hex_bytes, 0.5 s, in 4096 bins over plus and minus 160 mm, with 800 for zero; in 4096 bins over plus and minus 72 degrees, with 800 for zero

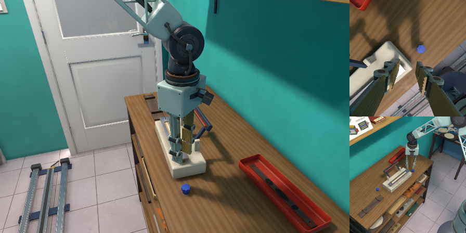R 14 489 598, 0 100 1, -57 1 -82, 42. Camera 613, -1 52 85, 100 2 0

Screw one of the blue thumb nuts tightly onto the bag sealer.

9A99B89F280880B5A1C37
